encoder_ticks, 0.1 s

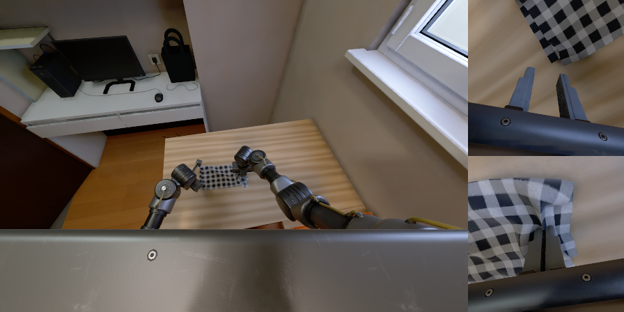R joints 27 -6 -29 50 -27 -74 50, 509 -47 16, 2 0 -100, 8 -100 0, 2. L joints -1 7 -13 102 -26 -85 1, 427 201 81, 24 2 -97, -62 -76 -17, 30. Torso joints 943. Base. Head 0 58. Camera 119 0 845, 53 0 -85, 0 -100 0
2358,1974,1722,2612,1738,1206,2618,2,2032,2133,1897,3208,1748,1080,2056,30,943,0,0,2048,2048,2709

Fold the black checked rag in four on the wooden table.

2357,1976,1730,2622,1731,1196,2617,4,2032,2133,1896,3208,1748,1080,2056,30,943,0,0,2048,2048,2709
